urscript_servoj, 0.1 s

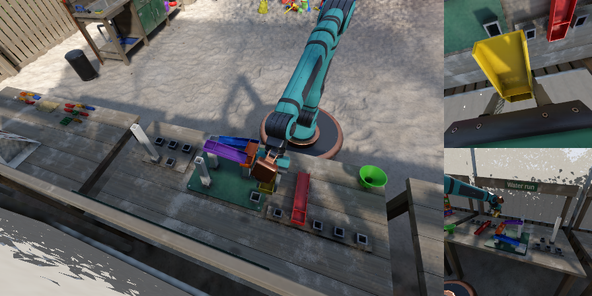R joints 8 -1 108 13 34 -19, 775 -69 207, 63 4 -77, -6 100 0, 50. Camera 1101 -25 893, -50 -31 -81, -40 91 -11
servoj([0.1348, -0.0110, 1.8850, 0.2229, 0.6004, -0.3321])
rq_move(140)

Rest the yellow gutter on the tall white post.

servoj([0.2471, -0.0006, 1.8145, 0.2999, 0.6930, -0.4739])
rq_move(167)
